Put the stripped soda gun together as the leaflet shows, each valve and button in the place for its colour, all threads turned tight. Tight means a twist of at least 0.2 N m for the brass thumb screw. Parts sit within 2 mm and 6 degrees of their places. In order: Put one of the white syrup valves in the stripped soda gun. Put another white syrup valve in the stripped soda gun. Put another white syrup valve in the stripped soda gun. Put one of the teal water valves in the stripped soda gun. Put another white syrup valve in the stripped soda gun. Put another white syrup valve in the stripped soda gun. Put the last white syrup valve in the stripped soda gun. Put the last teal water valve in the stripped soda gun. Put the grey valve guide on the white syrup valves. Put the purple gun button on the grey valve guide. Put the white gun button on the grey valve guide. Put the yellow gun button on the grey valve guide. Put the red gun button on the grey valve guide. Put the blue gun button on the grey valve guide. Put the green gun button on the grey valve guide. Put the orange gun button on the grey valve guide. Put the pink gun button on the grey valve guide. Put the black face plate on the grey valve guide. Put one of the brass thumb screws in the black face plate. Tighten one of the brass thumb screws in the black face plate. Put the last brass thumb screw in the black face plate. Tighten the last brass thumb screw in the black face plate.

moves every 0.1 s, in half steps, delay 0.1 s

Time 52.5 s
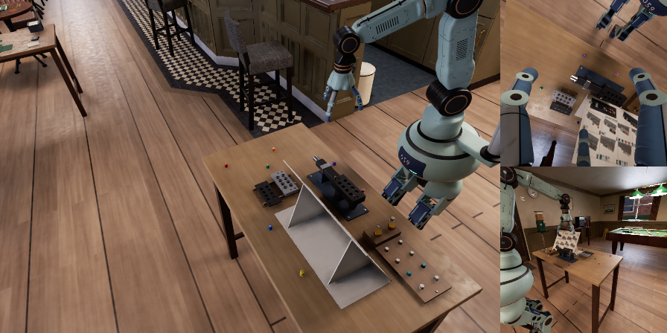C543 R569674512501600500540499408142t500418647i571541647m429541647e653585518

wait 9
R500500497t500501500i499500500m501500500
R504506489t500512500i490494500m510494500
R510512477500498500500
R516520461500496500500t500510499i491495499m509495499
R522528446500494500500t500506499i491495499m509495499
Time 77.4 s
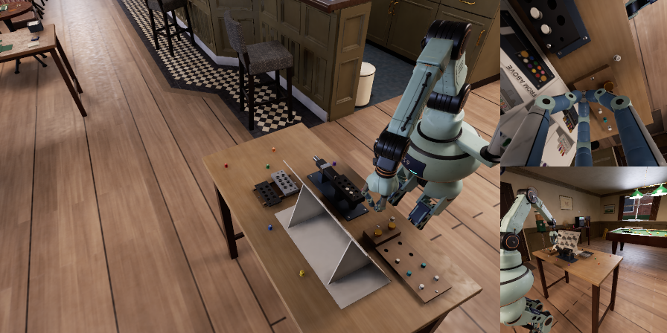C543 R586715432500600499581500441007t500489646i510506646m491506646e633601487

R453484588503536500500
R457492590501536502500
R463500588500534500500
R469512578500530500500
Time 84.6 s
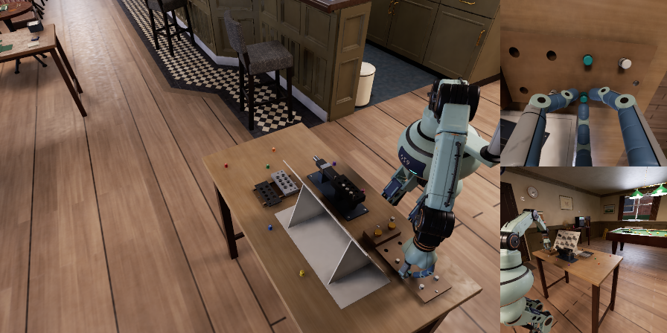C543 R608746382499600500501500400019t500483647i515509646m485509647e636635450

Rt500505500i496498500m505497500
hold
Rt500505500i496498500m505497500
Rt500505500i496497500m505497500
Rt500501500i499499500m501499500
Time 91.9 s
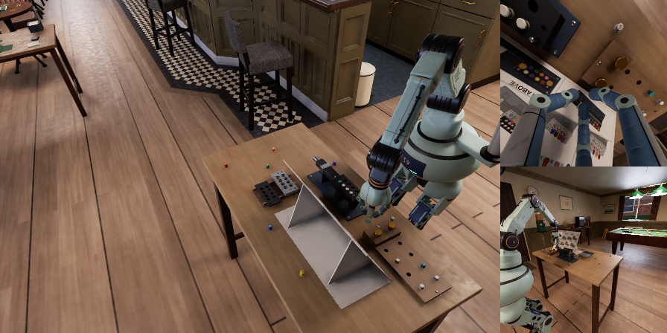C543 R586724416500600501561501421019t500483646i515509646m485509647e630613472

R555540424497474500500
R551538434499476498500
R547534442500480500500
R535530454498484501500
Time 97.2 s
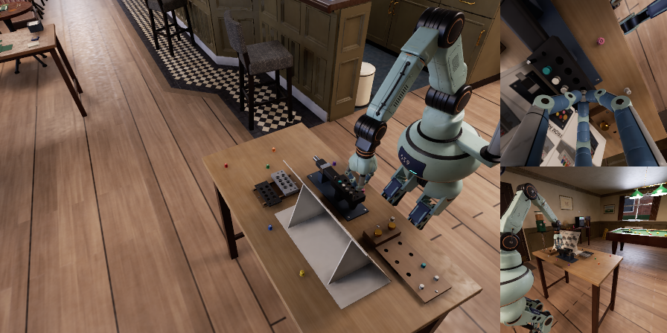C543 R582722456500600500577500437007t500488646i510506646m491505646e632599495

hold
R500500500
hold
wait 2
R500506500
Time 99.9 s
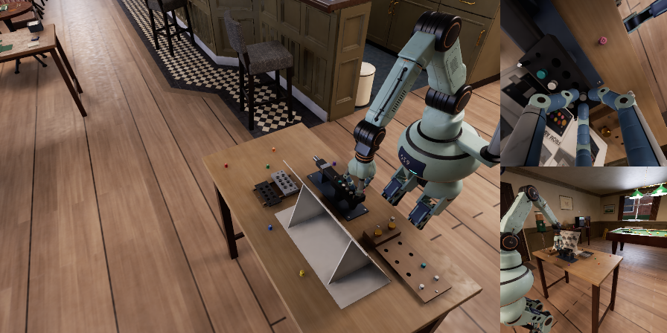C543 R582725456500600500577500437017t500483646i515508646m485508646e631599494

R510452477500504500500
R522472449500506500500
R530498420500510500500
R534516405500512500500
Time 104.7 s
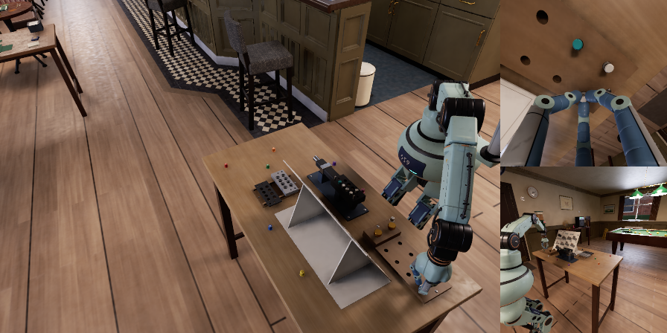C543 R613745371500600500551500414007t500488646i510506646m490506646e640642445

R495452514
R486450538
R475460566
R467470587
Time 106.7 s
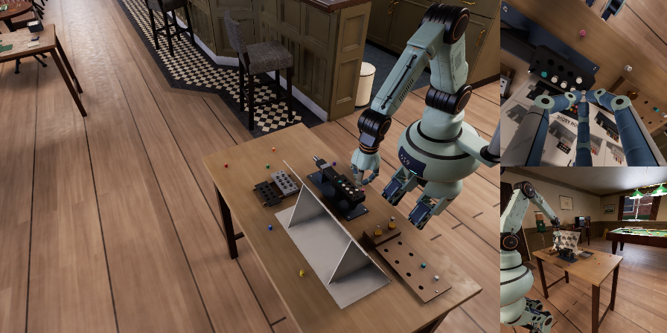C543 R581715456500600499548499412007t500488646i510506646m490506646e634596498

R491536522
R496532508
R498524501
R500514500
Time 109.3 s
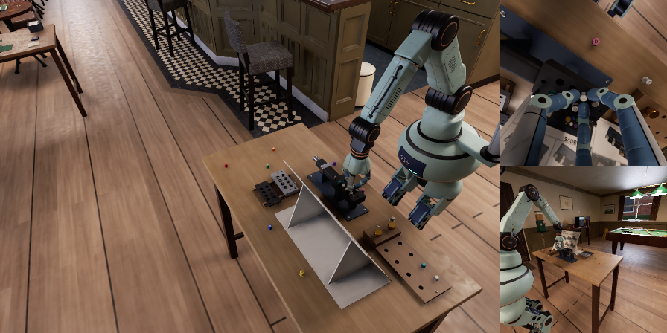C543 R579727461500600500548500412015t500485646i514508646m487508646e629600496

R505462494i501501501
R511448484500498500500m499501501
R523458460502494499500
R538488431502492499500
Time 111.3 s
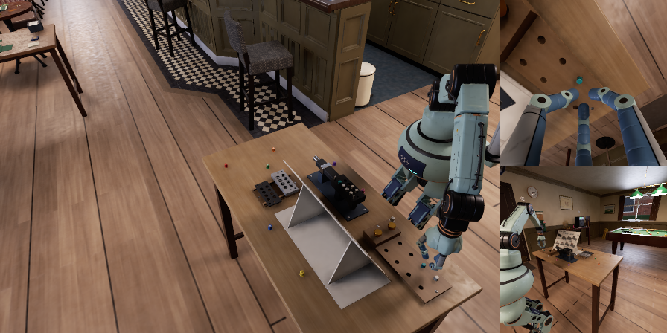C543 R625735382500600501570501429018t500483647i515509647m485509647e645626452

R514518475
R506516488
R500512497498500501500
R500506500
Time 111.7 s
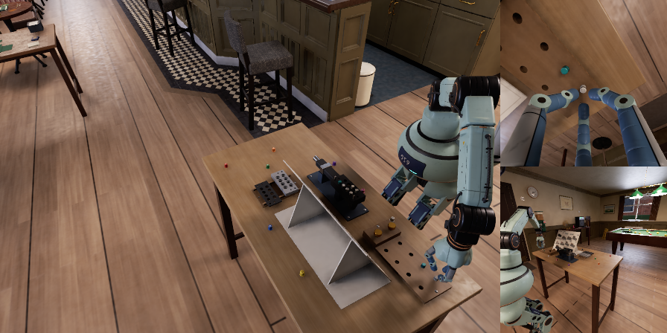C543 R627739377500600501571500430018t500483647i515509647m485509647e646629449

hold
hold
hold
R500510500
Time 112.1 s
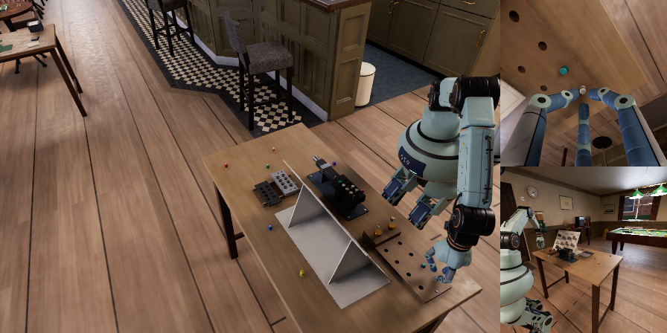C543 R627739378500600500571500430018t500483647i515509647m485509647e646629449

R500520500
R499526498
R499524498
R500518500
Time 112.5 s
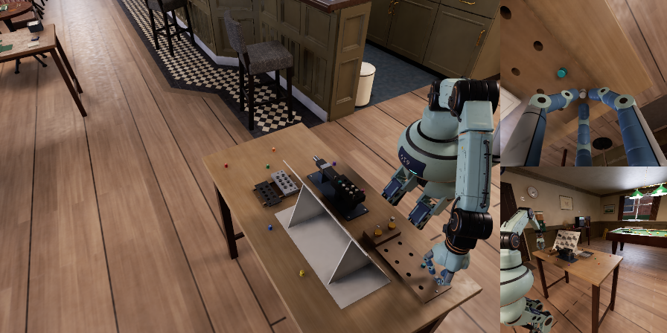C543 R627744377500600500571500430018t500483647i515509647m485509647e645632447

R500512500
hold
R500502500
hold
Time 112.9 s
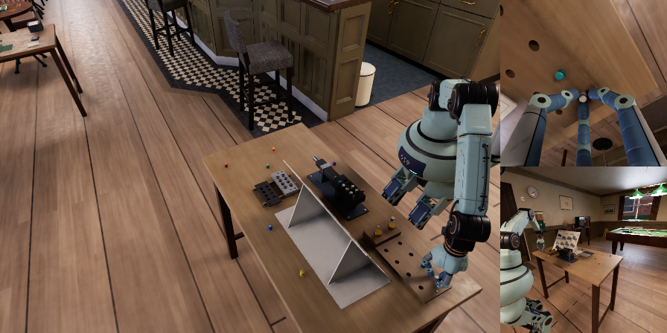C543 R627746377500600500571500430018t500483647i515509647m485509647e645633447

hold
Rt500505500i495497500m505497500
hold
Rt500505500i495497500m505497500
Rt500505500i495497499m505497499
Rt500502499i496498498m504498498
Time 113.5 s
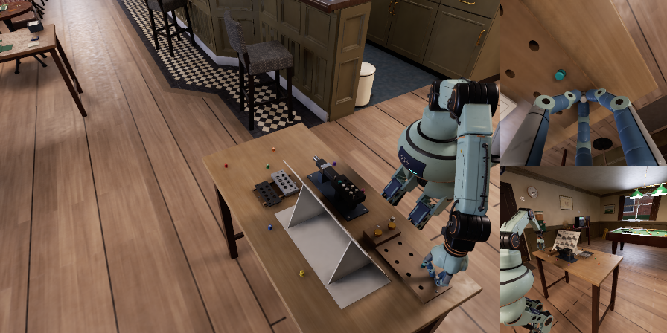C543 R627745377500600500571500430009t500488647i511506648m489507648e645633447

Rt500505497i493496495m508495495
Rt500508495i489493493m512493493
Rt500509495m512493493
R500494500i489494494
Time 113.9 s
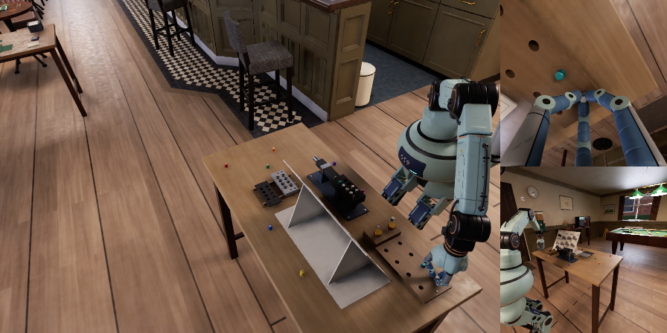C543 R627746377500600500571500430007t500488646i510505646m490506647e645633447

R500480500m511493493
R496462508
R490448517500502500500
R479450538500504500500
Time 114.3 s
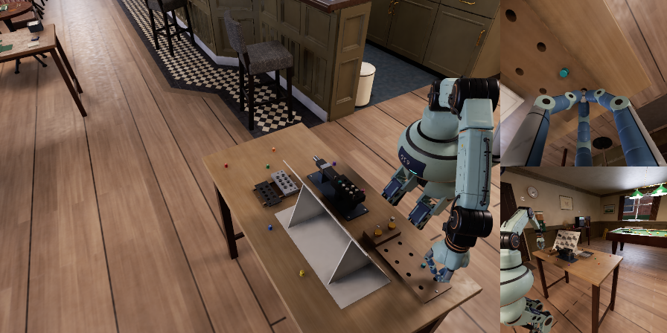C543 R626738379500600500571500430007t500488646i510506646m490506647e645628450

R464462565500506500500
R451472584500508500500
R448474591502508499500
R448474594502508499500
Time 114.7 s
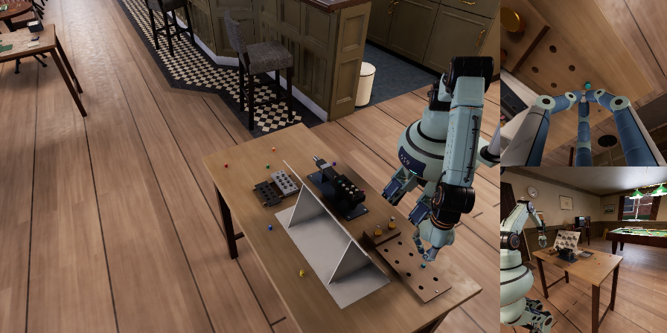C543 R617731395500600500567500426007t500488646i510506646m490506647e641616461

R448474594502510499500
R448476594502510499500
R447476592501508502500
R447474592501508502500
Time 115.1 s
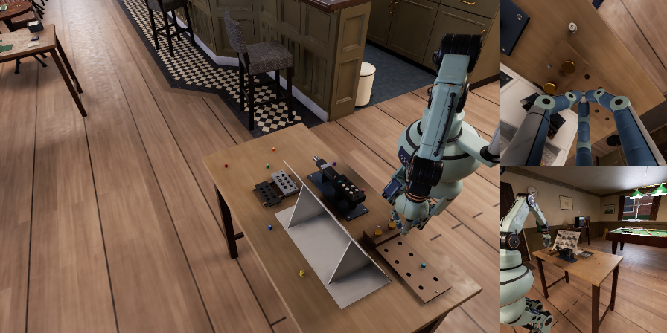C543 R605726416500600499562499422007t500489646i510506646m490506647e638606475

R448474591503508500500
R448476591503508500500
R447476592502510499500
R448474594502510499500
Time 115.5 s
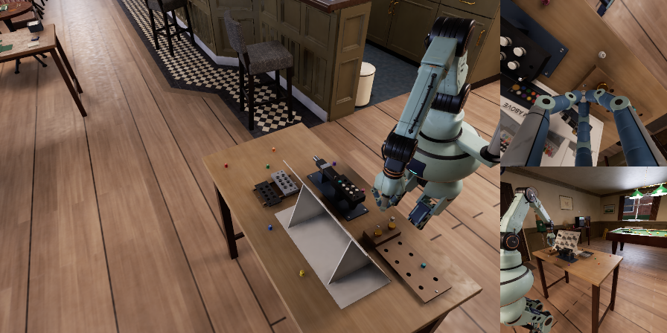C543 R594720436500600499557499418007t500489646i510506646m490506647e636600487

R448474594503508500500
R450476590501508502500
R452478586501508502500
R456490575503508500500
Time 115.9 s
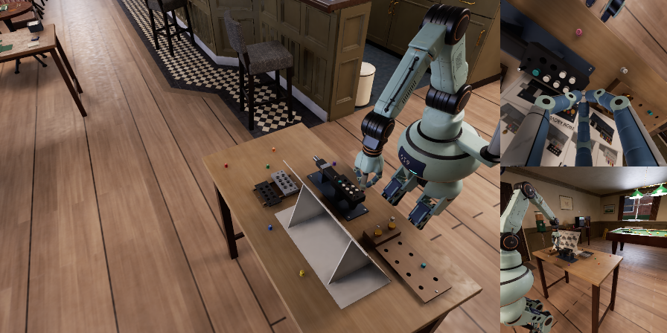C543 R583715455500600499551499414007t500489646i510506646m490506647e635596497

R464508562503506500500
R475526544500504500500
R485536524500504500500
R494536509
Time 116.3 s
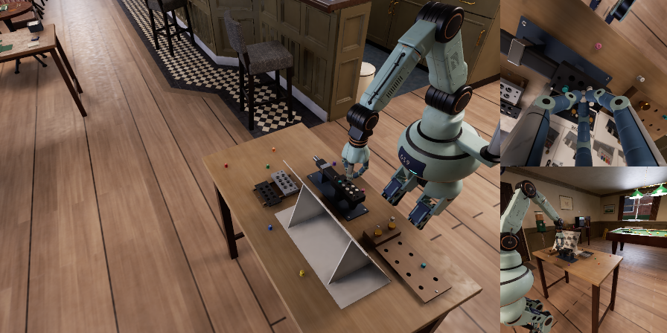C543 R577719465501600499548499412007t500489646i510506646m490506647e632597500

R498526501
R500514500
hold
hold
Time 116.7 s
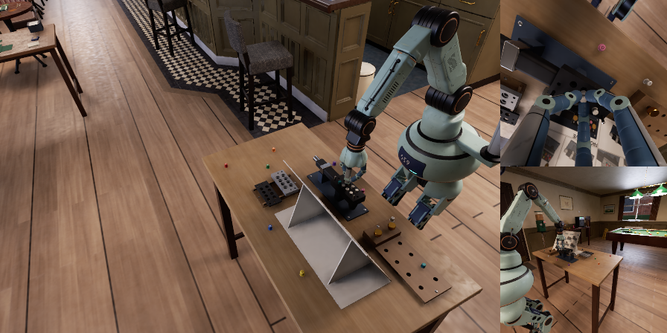C543 R577723466500600500548500412007t500489646i510506646m490506647e630599498

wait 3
R500506500
R501512502
R501514502m510492494
R500512500
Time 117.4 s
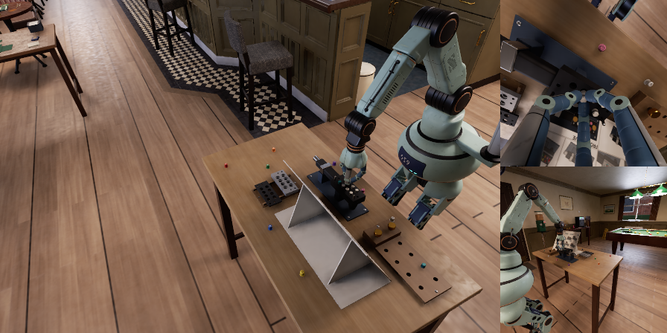C543 R577725466500600500548500412007t500489646i510506646m490506647e629599498

R499510498
R500508500
R500506500
hold
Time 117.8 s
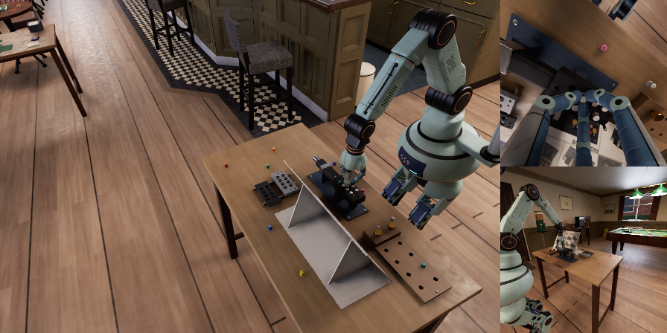C543 R577727466500600500548500412007t500488646i510505646m490506647e628600497

hold
hold
Rt500504498i495497497m505496497
Rt500501500i499500500m501500500
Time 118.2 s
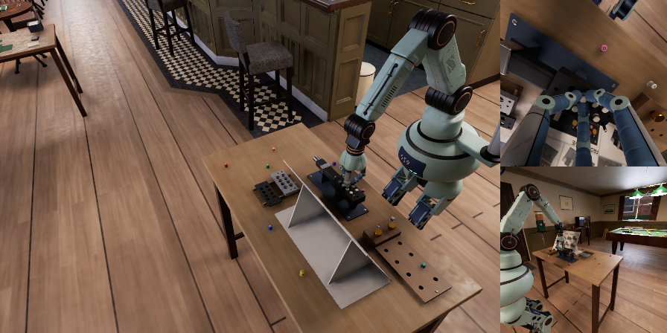C543 R577727466500600500548500412007t500488646i510505646m490505647e628600497

Rt500498500i502501500m498501500
Rt500496500i503502500m496502500
Ri503502500
Ri503502500
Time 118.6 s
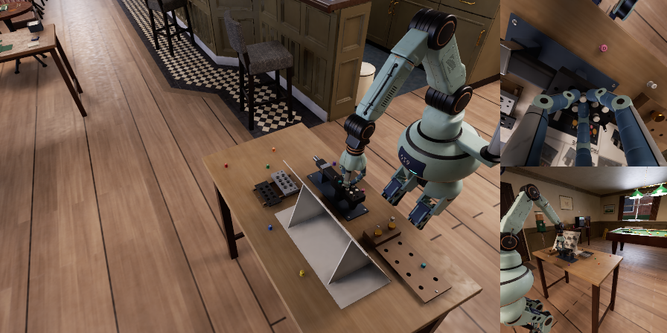C543 R577727466500600500548500412014t500484647i513507647m487507647e628600497

Rm498501500
hold
R500492500
R500480500
R503462498
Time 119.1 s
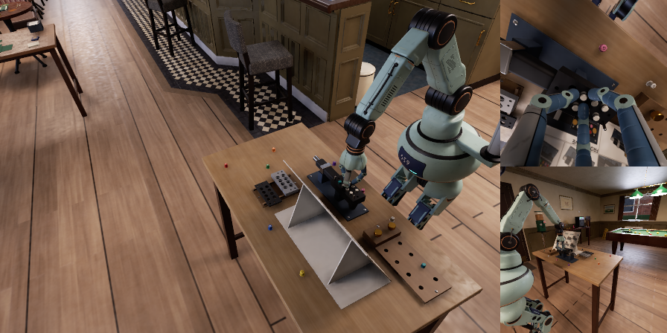C543 R577725466500600500548500412017t500484647i515508647m485508647e629599498

R506446491t500499500
R517450472
R532468443
R544496422
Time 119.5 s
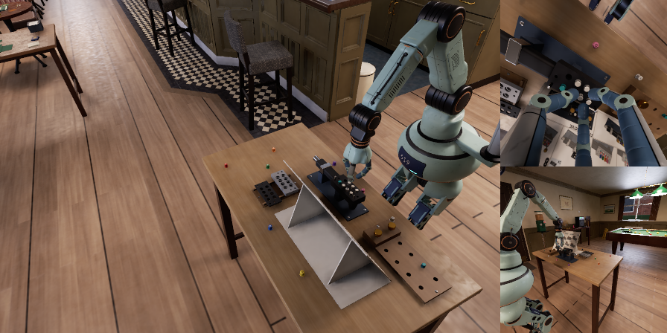C543 R581715459500600500548500412018t500483647i515508647m485508647e635596498

R550516410500498500500
R552526409
R550528410
R552528409
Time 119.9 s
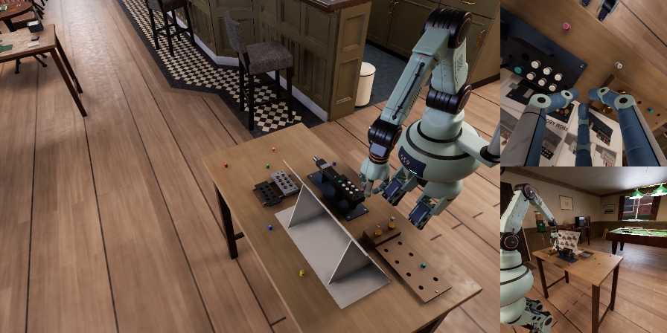C543 R592720440500600501549501413018t500483647i515508647m485508647e636599489

R551528412499498498500
R553530408
R552530409498498501500
R550528410
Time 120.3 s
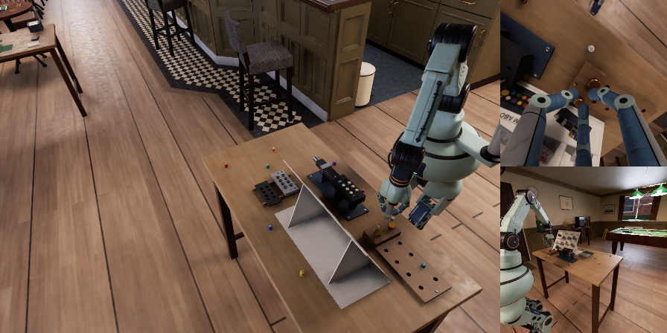C543 R603726420500600501550501413018t500483647i515508647m485508647e637606476

R551526412497498500500
R550528413
R546526418
R544524425
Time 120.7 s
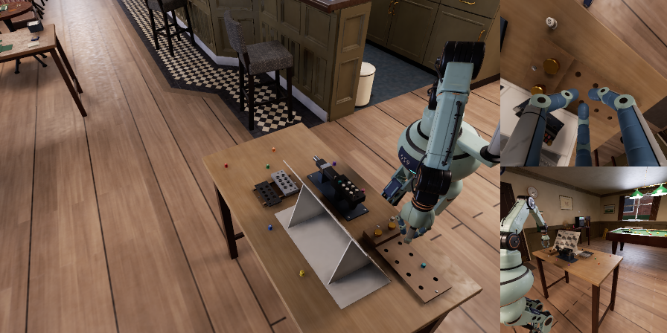C543 R614732402500600501550501414018t500483647i515508647m485508647e640614464

R538520434
R529518448499498498500
R521520464
R513520478
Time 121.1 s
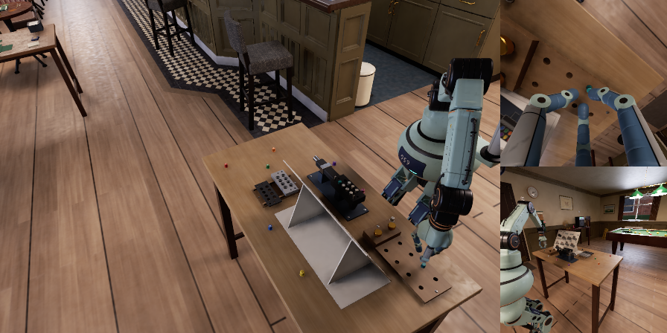C543 R621736390500600501551500414018t500483647i515508647m485508647e642621456

R506518491498500501500
R500510497
R500504500
hold
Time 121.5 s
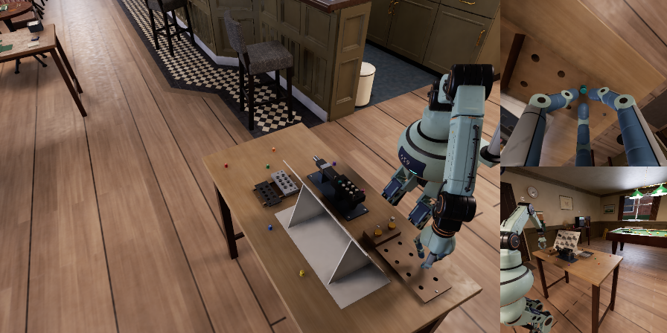C543 R622739389500600500551500414018t500483647i515508647m485508647e643623455

hold
R500510500
R500520500
R499526498
R499526498
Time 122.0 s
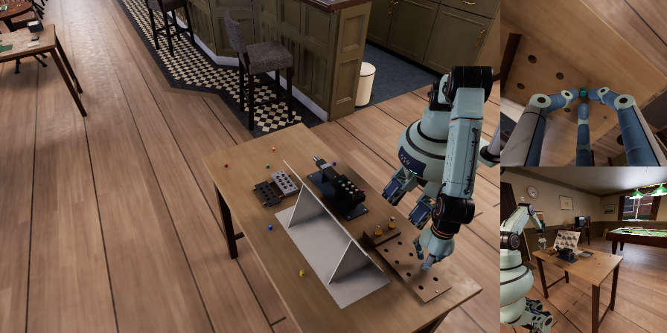C543 R622743389500600500551500414018t500483647i515508647m485508647e642625453

R500520500
R500512500
R500506500
hold
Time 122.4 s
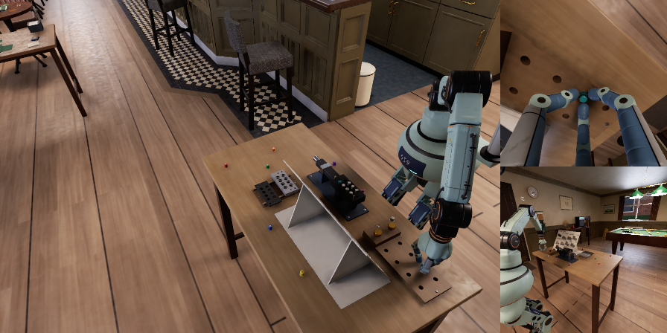C543 R622746389500600500551500414018t500483647i515508647m485508647e642626452

hold
Rt500505500i495497500m505498500
hold
Rt500505500i495497500m505497500
Rt500505500i495497500m505497500
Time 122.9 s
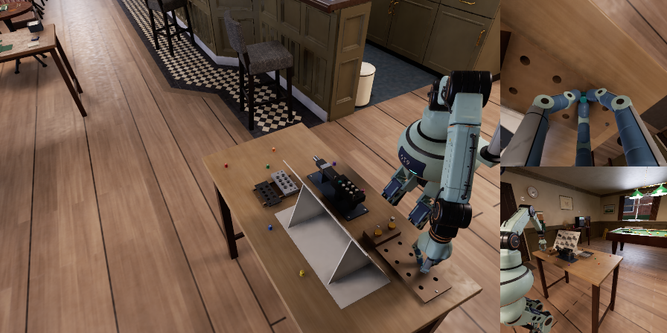C543 R622746389500600500551500414010t500487647i511506647m489507647e642626452

Rt500502499i496498498m504498498
Rt500505497i492496495m507496495
Rt500509495i488493492m511494492
Rt500509495m511494493
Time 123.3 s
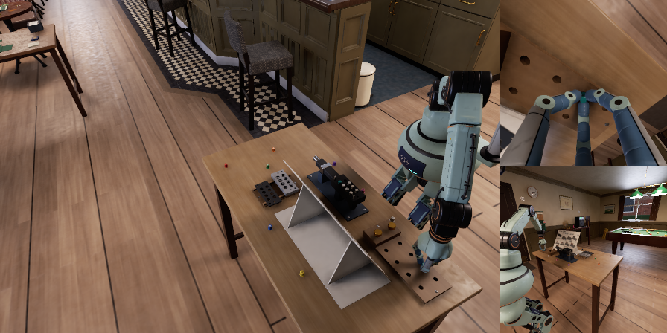C543 R622746389500600500551500414007t500488647i510505647m490506646e642626452

R500498500i490494494
R500486500
R500472503t500508496
R496458511
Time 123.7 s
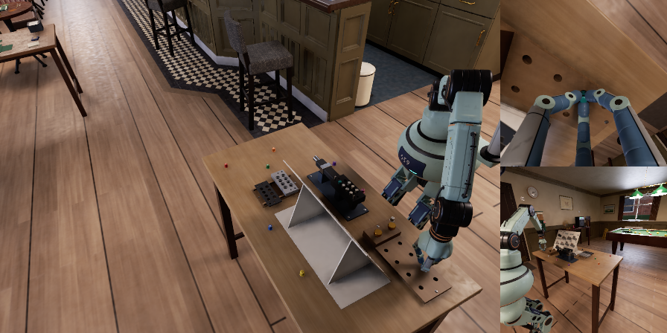C543 R622743389500600500551500414007t500488646i510505647m490506646e642625454

R488448521
R473452548
R458462571
R451468584502502499500
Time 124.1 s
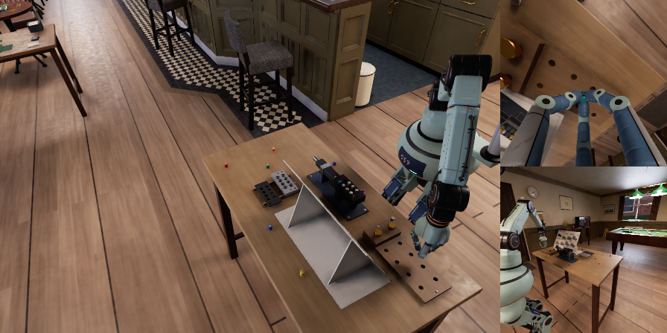C543 R616733398500600499551500414007t500488646i510505647m490506646e641615462

R450470590
R451472589
R450470590
R449470588500502500500
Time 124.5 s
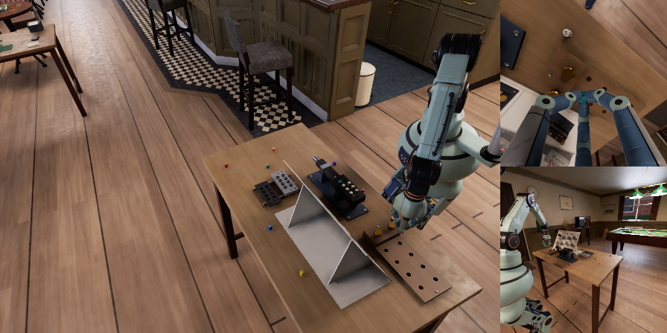C543 R605726417500600499550499414007t500488646i510505647m490506646e638606475

R449470588
R450470590503502500500
R451470589
R450470587
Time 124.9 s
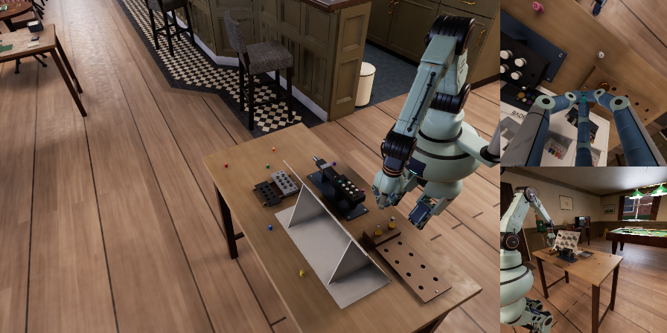C543 R594720437500600499549499413007t500488646i510505647m490506646e636599488

R449470588
R450470590503502500500
R449472588
R451480584i489494493m510494495
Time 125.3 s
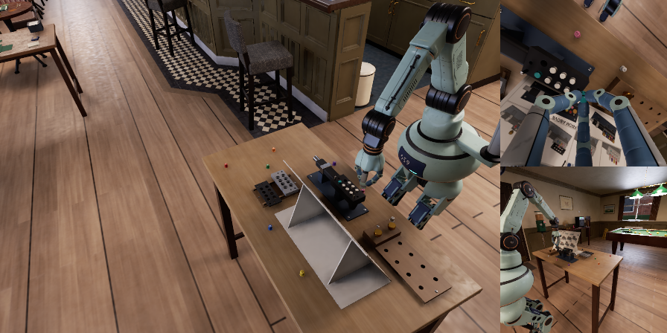C543 R583713456500600500548500412007t500488646i510505647m490506646e636595498

R456492578
R466516561500502500500
R476538541
R487544520
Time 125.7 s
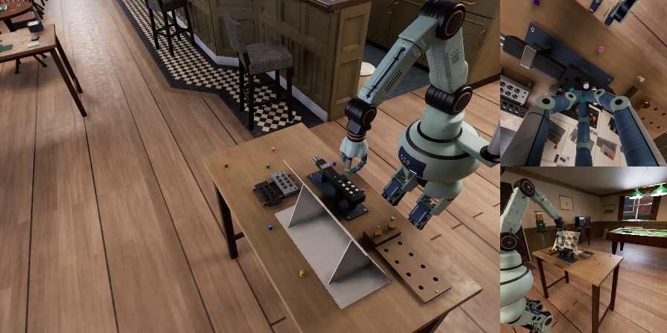C543 R575716469501600499548499412007t500488646i510506646m490506647e633596502

R494542509
R500530503
R500518500
R500508500
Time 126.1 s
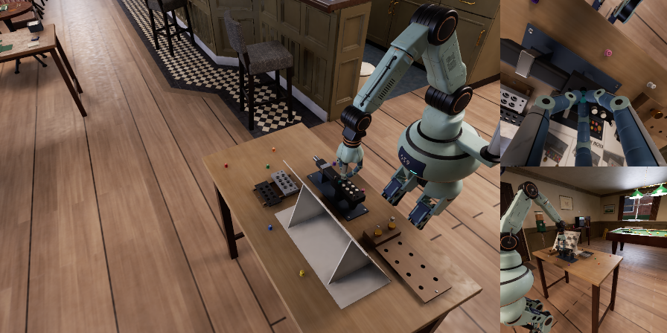C543 R575723470500600500548499412007t500488646i510506646m490506647e629598501

R500504500
hold
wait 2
R501506502
R501510502
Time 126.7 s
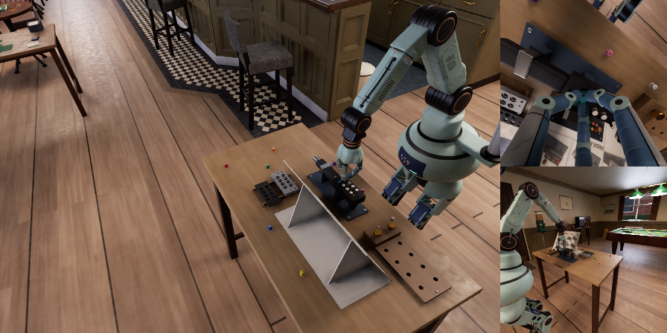C543 R575723470500600500548500412007t500488646i510506646m490506647e629599500

R500512500
R500512500
R500512500
R500508500
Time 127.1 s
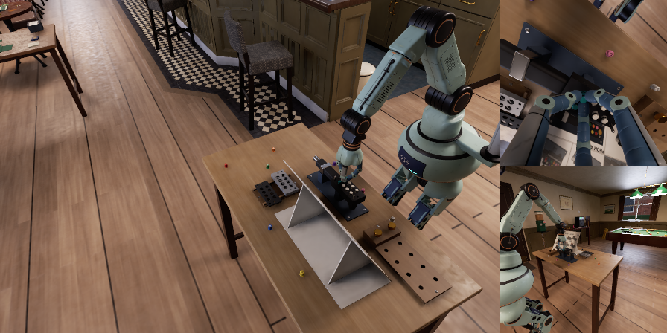C543 R575726471500600500548500412007t500488646i510506646m490506647e627600500

R500504500
R500502500i490493494m510494494
hold
hold
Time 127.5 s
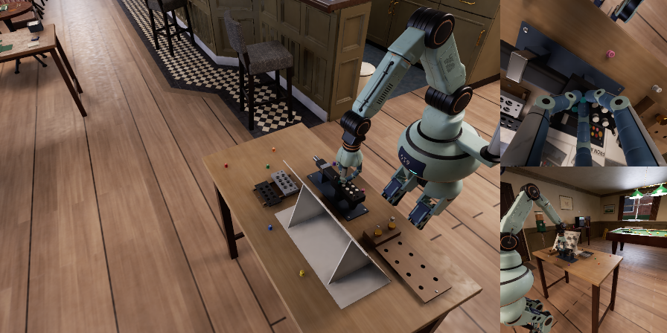C543 R575727471500600500548500412007t500488646i510505646m490506646e627600499

Rt500506497i492495496m508496496
Rt500502499i497498499m503499499
Rt500499500i501501500m499501500
Rt500497500i503502500m497501500
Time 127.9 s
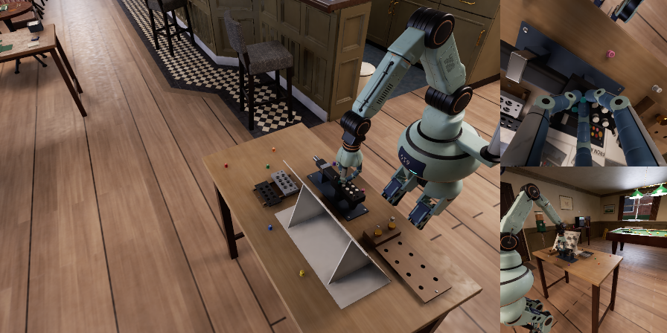C543 R575727471500600500548500412008t500487646i510506647m490506647e627600499

Rt500496500i504502500m496502500
hold
Ri502501500
hold
